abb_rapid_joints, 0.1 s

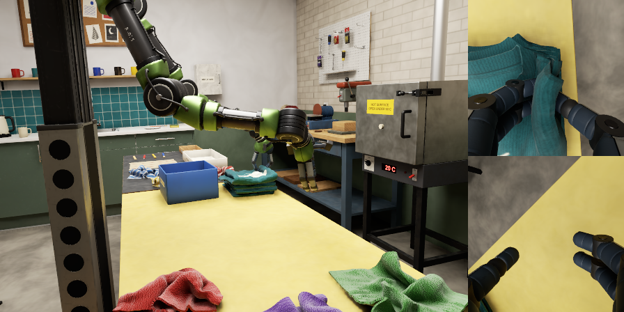R joints 17 17 65 63 -71 80, 640 -247 964, 31 25 -92, -40 -84 -36, 56, tips 0 -37 146, 12 36 147, -12 36 147. L joints 15 25 45 17 -39 149, 611 350 871, -11 1 -99, 99 -8 -11, 4, tips 0 9 144, 12 -12 146, -12 -13 146. Torso joints 836. Base. Camera 270 -1244 1227, 13 98 -17, 99 -14 -4
T_ROB_R: MoveAbsJ [17.2,17.1,64.8,63.3,-71.1,79.7], vmax, fine, tool0;
T_ROB_R: g_MoveTo 56.2;
T_ROB_R: Set_thumb [0.0,-37.2,145.6];
T_ROB_R: Set_index [11.5,36.1,146.8];
T_ROB_R: Set_middle [-11.5,36.1,146.7];
T_ROB_L: MoveAbsJ [15.3,25.0,45.0,17.4,-39.4,149.5], vmax, fine, tool0;
T_ROB_L: g_MoveTo 4.1;
T_ROB_L: Set_thumb [0.0,9.1,144.1];
T_ROB_L: Set_index [11.5,-11.5,146.1];
T_ROB_L: Set_middle [-11.5,-12.5,146.1];
Set_torso [835.9];
Set_base [0.0,0.0,0.0];

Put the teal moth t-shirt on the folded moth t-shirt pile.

T_ROB_R: g_MoveTo 56.1;
T_ROB_R: Set_thumb [0.0,-36.9,145.6];
T_ROB_R: Set_index [11.5,36.6,146.6];
T_ROB_R: Set_middle [-11.5,37.0,146.6];
T_ROB_L: MoveAbsJ [15.4,24.6,45.7,17.4,-39.6,149.5], vmax, fine, tool0;
T_ROB_L: g_MoveTo 0.0;
T_ROB_L: Set_thumb [0.0,-1.9,139.1];
T_ROB_L: Set_index [11.5,-1.5,142.1];
T_ROB_L: Set_middle [-11.5,-2.4,142.0];
